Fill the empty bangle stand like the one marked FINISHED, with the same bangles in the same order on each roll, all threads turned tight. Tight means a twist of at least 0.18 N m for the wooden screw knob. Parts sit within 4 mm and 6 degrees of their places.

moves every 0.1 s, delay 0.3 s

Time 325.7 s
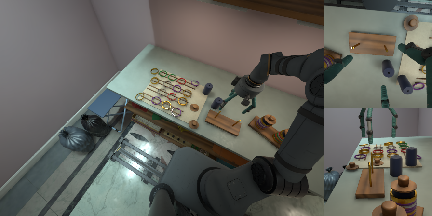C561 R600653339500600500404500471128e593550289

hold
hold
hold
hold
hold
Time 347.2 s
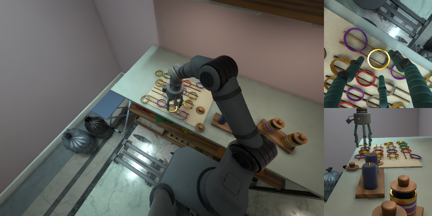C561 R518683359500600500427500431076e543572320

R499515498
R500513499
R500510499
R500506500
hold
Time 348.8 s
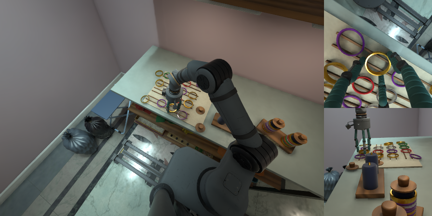C561 R518690358500600500427500431066e541576321

R544482483
R547484482499501500500
R547485482499501500500
R546486483499501500500
R546486483
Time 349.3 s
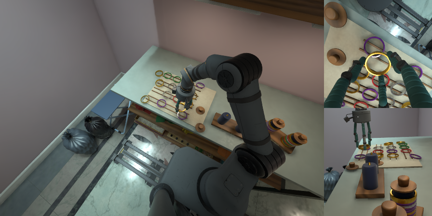C561 R537677351500600501427501432066e557563312

R547485483499501499500
R547485483
R547486482499501500500
R547486482499501500500e529491476
R547487483e527492476
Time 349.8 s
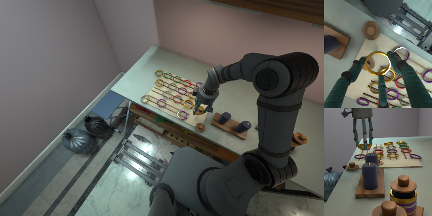C561 R563669341500600501426500433066e574554300

R547489483500501499500e525493477
R548492482500502499500
R549496481
R549499482499501500500
R549500483499501500500
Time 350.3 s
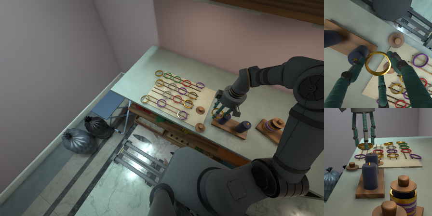C561 R586663332500600501424500434066e586550289

R548500483
R547501482500501499500
R544502483
R534502488500501499500
R523501492
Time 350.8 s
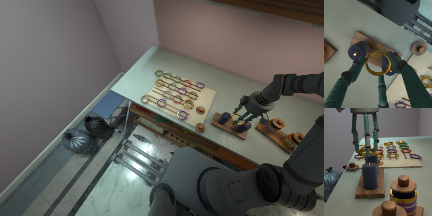C561 R613662322499600500423500436066e599550280

R511500496
hold
hold
hold
R500510501
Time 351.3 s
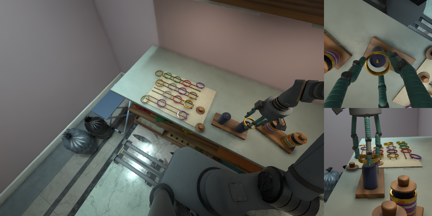C561 R626663317500600500423500436066e607551277

R500522502499500499500
R500532502
R500537501
R500538499
R500535499
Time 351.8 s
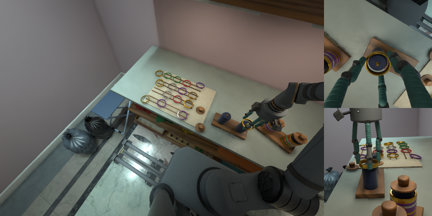C561 R626670317501600499423500436066e608553280

R500526500
R500516500
R500507500e501506500
hold
hold
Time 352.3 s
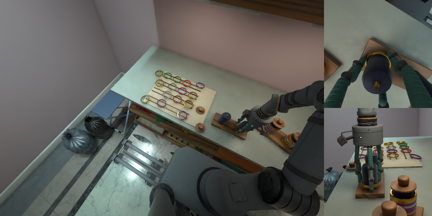C561 R626687317501600499423500437066e612563289

R500500500
R500500500500500500510
hold
hold
hold
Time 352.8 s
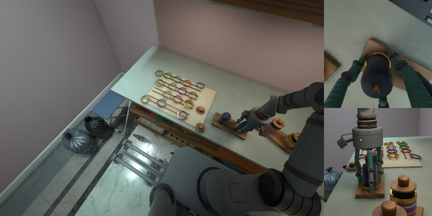C561 R626689317501600499423500436067e613565290

hold
hold
R500489500
R500476500
R500463500
R499456501500501500500
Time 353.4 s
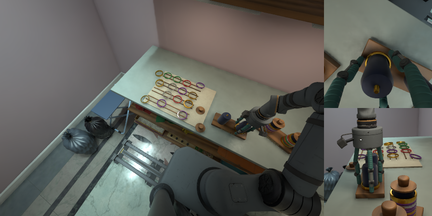C561 R626689317501600499423501436076e613565290

R497454507500502500500
R494459516499503500500
R487475529499506499500
R482491541499510499500
R479500547499512498500
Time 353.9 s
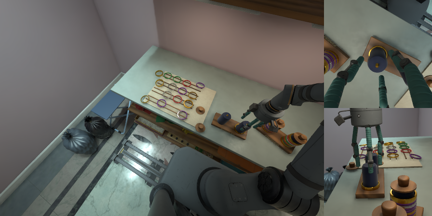C561 R625666319501600500421501438076e606552280

R479504547499512498500
R478506546500511498500
R479509546500510498500
R480512545500511498500
R481516544501511498500
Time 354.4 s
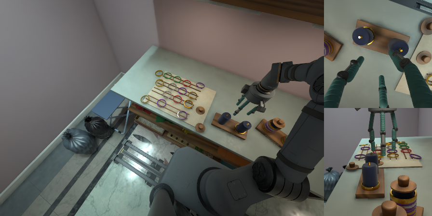C561 R617662339503600498412502453076e601555294

R481519542501510498500
R482521541501510498500e486529534
R482522541501510497500e484531533
R482522541501510497500e482531533
R482521540501509498500e483533532
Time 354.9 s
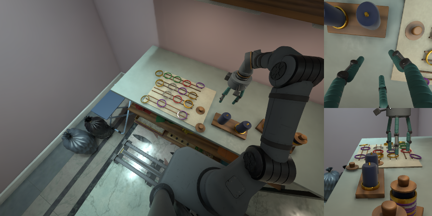C561 R606670363506600496404504472076e593567316

R484520537501508498500
R488515528502507499500
R492510519502505499500
R497504509
hold
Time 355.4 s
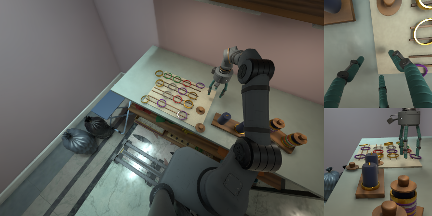C561 R595682386509599494401508491076e583588337

R501500501
hold
hold
hold
B500504500
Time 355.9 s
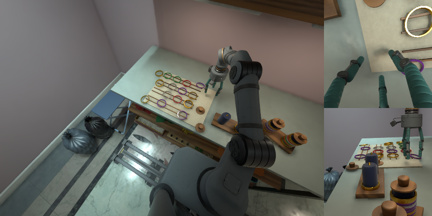C561 R594684390509599495401509495076e582591339

B500512500
B500522500
B500531500
B500539500
B500545500
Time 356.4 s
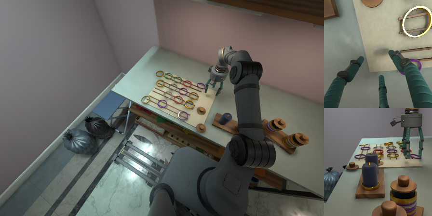C561 R594684390509600495401509495076e582591339

B500552500
B500557500
B500562501
B500566501
B500569500
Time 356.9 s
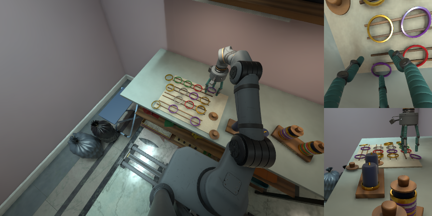C561 R594684390509599495401509494076e584591337

B500569500
B500569500
B501568500
B501566500
B500562501
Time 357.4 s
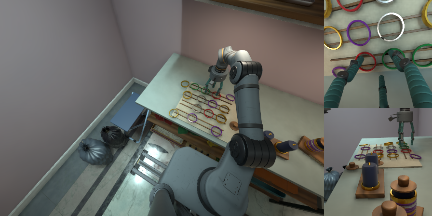C561 R594684390509599495401509494076e585591337

B500558500
B500552500
B500545500
B500539500
B500531500
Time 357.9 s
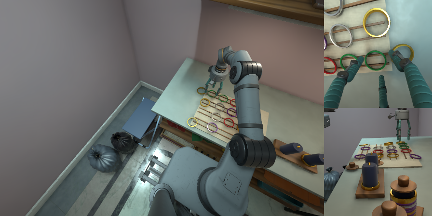C561 R594684390509599495401509495076e585591337

B500522500
B500513500
hold
hold
hold
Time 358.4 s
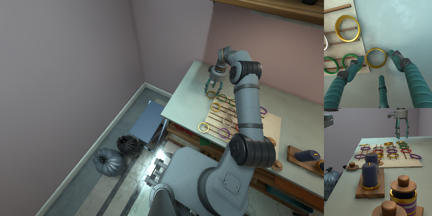C561 R594684390510599495401509494076e583591338

hold
R499500500
hold
hold
R501501499
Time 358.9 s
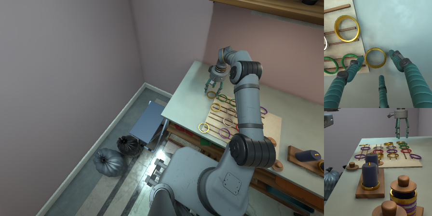C561 R594684390509599495401509495076e582591339

R503507497499500500500
R505513494
R505516495499500499500
R503516497
R501513499500500500500
R501508499
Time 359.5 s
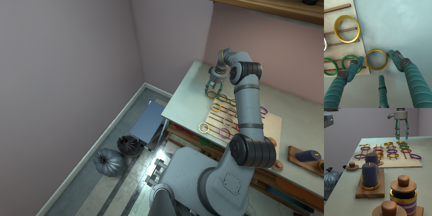C561 R595687389509599494401509494076e583592339

R501503499
R500501500
hold
R500500500500500500487
hold
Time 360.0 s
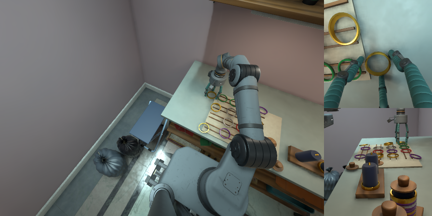C561 R596693388510599494401509494076e583595339

hold
hold
hold
hold
R500488501
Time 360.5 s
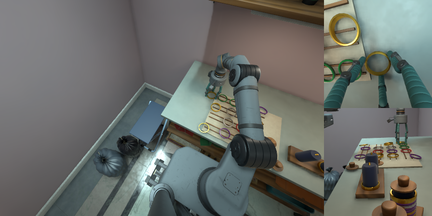C561 R596693388510599494401509495068e583595339

R503476498
R515475483
R527480470500500501500
R535486463
R537489461500500502500
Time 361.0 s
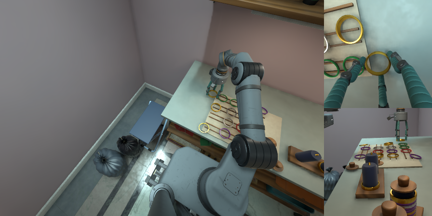C561 R599685385510599494401510494067e585588335

R536492461
R535492461500500501500
R536492461500501501500
R536491461
R537492461500500502500e526488469
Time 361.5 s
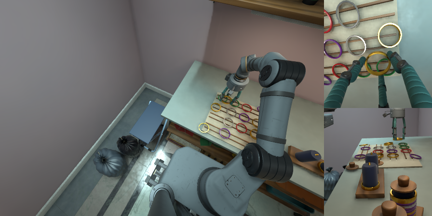C561 R616680366508600496400508494067e597577323

R536492461e525491468
R537491461500500501500
R536492462
R537492461500500501500
R537492462500500501500
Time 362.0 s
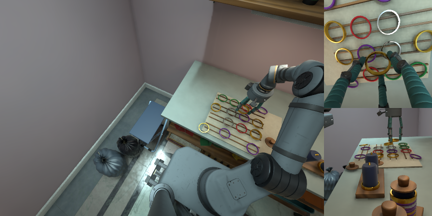C561 R638675343506600497400506494067e613567302

R537492462500501501500
R536492462500501501500
R535492462500500501500
R536492461
R537492461500500501500
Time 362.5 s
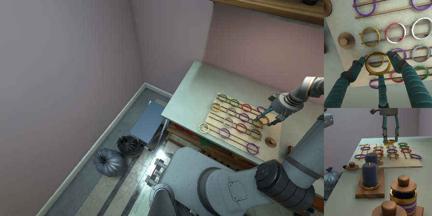C561 R656671323504600498400504495067e622564289

R537492462
R537492462501500500500
R536492462501500500500
R536493461500501501500
R536494462500500501500
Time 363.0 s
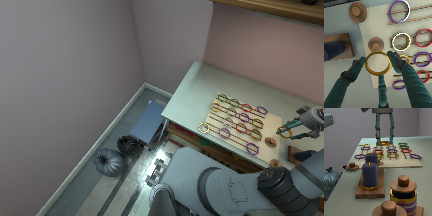C561 R676666302502600498400502494067e632563274

R537496463
R534498465500500500500
R526499473
R518500482500500500500
R509500491
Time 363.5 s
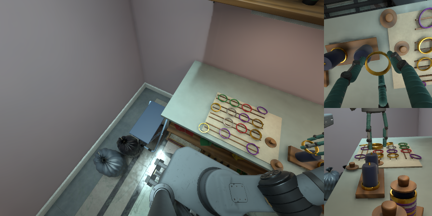C561 R697663279500600500400500494067e645570260

hold
hold
hold
R500510500
R500522500
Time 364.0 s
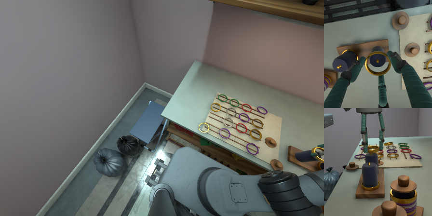C561 R702663274500600500400500494067e648573257

R500533500
R500538500499500500500e508521500
R500537500e508522500
R501534500e507519501
R500525500e505512501
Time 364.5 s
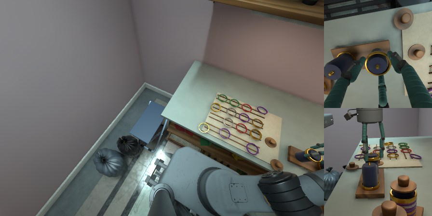C561 R702674274499600499400499494067e650577257

R500516500
R500507500
hold
hold
hold
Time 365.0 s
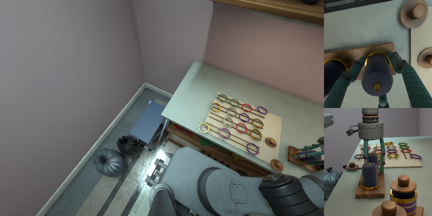C561 R702688274500600499400499494067e654586258

hold
R500500500500500500510
R500500500500500500509
hold
hold
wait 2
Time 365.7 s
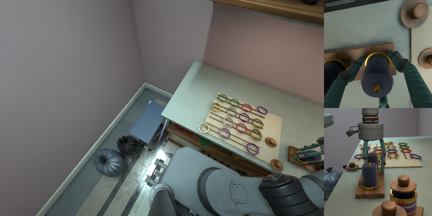C561 R702688274500600499400500494076e654586258

R500487500
R500472500
R500458500
R497452500
R487454502
R473463504
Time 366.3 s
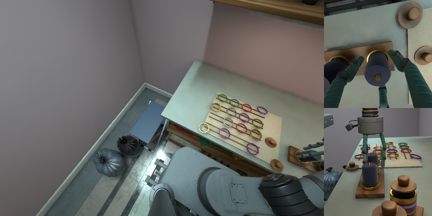C561 R702680274500600499400500494076e652582258

R459481506
R450499508
R448512510501500501500
R449519509
R450521508
